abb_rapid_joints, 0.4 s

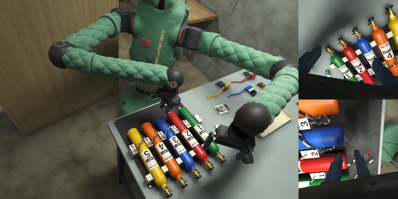R joints 98 11 -86 107 98 -93 -46, 601 189 90, 0 0 -100, -61 -79 0, 27. L joints 113 54 -98 88 103 -101 34, 826 426 222, 0 0 -100, 0 -100 0, 110. Torso joints 451. Camera 1208 184 832, -65 -8 -76, -26 96 12
T_ROB_R: MoveAbsJ [97.5,11.4,-85.7,106.7,97.9,-93.5,-46.4], vmax, fine, tool0;
T_ROB_R: g_MoveTo 26.6;
T_ROB_L: MoveAbsJ [113.5,54.4,-97.9,87.6,102.7,-101.5,33.6], vmax, fine, tool0;
T_ROB_L: g_MoveTo 110.0;
Set_torso [451.0];

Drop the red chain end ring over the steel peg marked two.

T_ROB_R: MoveAbsJ [97.1,12.4,-86.1,115.3,98.0,-92.0,-42.5], vmax, fine, tool0;
T_ROB_L: MoveAbsJ [113.5,54.3,-97.9,87.5,102.7,-101.5,33.5], vmax, fine, tool0;
Set_torso [449.8];
